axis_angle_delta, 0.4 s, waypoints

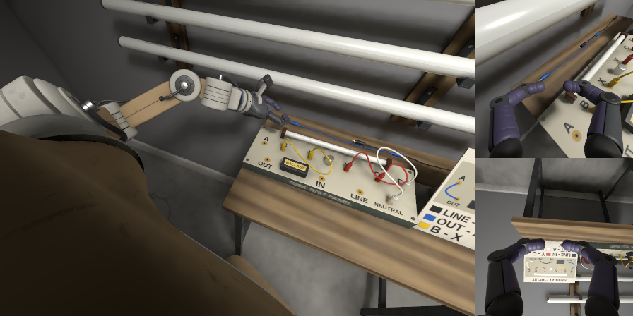R 343 -349 851, 58 27 -77, -42 91 0, 25, tips 0 -21 130, 0 21 131. L 519 311 867, 79 -34 -50, -40 -92 0, 26, tips 0 22 130, 0 -21 131. Base. Head 46 53. Camera 78 53 1287, 42 43 -80, 72 -69 0

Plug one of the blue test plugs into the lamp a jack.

right position: 0.0 0.0 0.0; gripper: 2.5; index: 0.0 0.0 0.0
left position: 7.0 2.3 -4.1; rotation: 0.02 -0.98 -0.21 11.0; gripper: 2.8; thumb: 0.0 0.1 0.0; index: 0.0 -0.1 0.0
base: 0.0 0.0 0.0
